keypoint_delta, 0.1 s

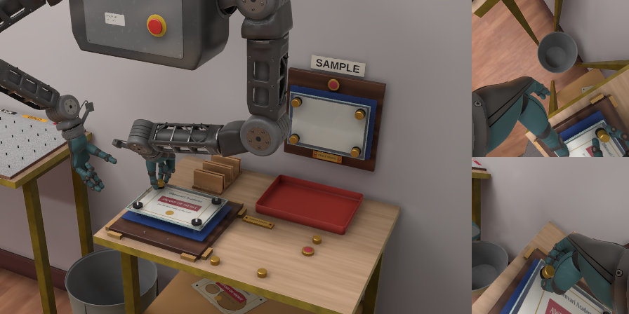R -207 952 1615, 0 100 0, 36 0 93, 30, tips 15 24 124, 24 69 125, 5 69 125, -10 40 61. L -361 931 1619, 78 50 -37, 45 -87 -21, 96, tips 15 12 123, 24 -106 124, 6 -106 125, -10 -41 66. Base. Camera 1025, 1 47 88, 100 -1 0

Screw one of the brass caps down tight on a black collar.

R501500500523500503475500501t500501501i500499500m501500500r500500504 L501500500t500500500i500500501m500500500r500500500 B500500500
